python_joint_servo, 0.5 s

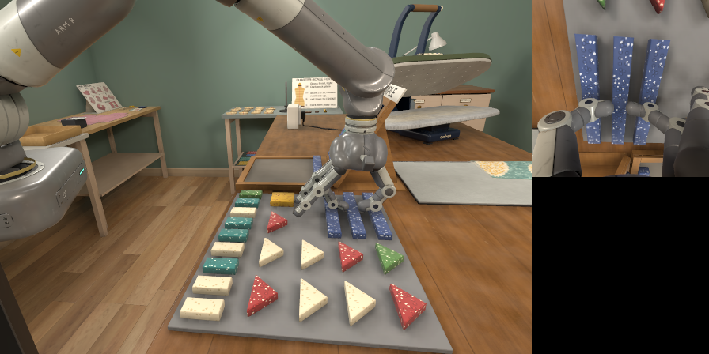R joints 20 52 20 75 -36 67 -171, 715 -84 22, -2 1 -100, -91 42 2, 18, tips 0 -22 158, 30 117 163, 0 19 160, -30 116 164. Torso joints 790. Base. Camera 365 -609 340, 26 89 -36, 95 -30 -4
arm.servo_j([0.341, 0.900, 0.344, 1.316, -0.629, 1.167, -2.976])
arm.gripper.move(0.018)
arm.move_thumb(0.000, -0.022, 0.158)
arm.move_index(0.030, 0.117, 0.163)
arm.move_middle(0.000, 0.019, 0.160)
arm.move_ring(-0.030, 0.116, 0.164)
torso.move(0.790)
base.move(0.000, 0.000, 0.000)

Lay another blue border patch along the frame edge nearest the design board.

arm.servo_j([0.337, 0.844, 0.343, 1.329, -0.621, 1.213, -2.949])
arm.gripper.move(0.003)
arm.move_thumb(0.000, -0.021, 0.157)
arm.move_index(0.030, 0.112, 0.167)
arm.move_middle(0.000, 0.016, 0.158)
arm.move_ring(-0.030, 0.108, 0.170)
